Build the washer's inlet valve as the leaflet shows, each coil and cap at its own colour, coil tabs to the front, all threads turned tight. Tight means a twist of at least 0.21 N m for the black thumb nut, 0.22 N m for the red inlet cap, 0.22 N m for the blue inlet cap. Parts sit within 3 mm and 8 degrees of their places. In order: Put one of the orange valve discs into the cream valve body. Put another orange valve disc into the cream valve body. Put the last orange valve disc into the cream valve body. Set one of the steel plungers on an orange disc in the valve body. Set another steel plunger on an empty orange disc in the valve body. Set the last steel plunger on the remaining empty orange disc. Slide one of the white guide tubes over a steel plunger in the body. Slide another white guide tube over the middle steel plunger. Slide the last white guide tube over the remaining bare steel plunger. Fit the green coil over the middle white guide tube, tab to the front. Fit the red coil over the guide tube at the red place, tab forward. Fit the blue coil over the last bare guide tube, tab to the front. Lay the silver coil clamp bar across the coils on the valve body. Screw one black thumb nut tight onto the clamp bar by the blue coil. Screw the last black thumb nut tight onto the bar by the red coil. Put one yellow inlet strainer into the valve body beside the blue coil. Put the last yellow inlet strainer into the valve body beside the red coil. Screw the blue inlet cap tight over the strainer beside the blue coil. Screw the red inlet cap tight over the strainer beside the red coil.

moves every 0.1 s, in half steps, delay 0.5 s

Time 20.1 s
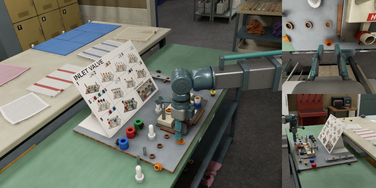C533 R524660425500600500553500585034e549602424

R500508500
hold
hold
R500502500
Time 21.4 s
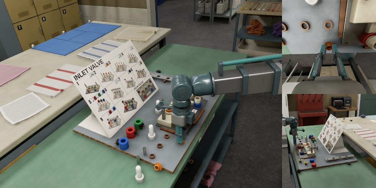C533 R524667425500600500553500585018e549608424

R500426582
R501428606
R501438622
R500452631
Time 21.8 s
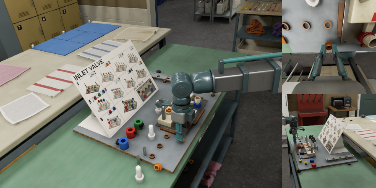C533 R524663426500600500553500585018e549605424

R500470632
R500482631
R499492621
R500498607
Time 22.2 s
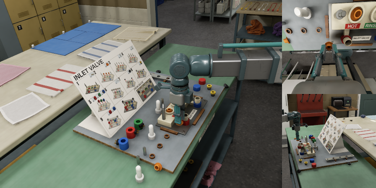C533 R524651439500600499553501585018e549595434

R501508590
R501520569
R501534544
R501544523
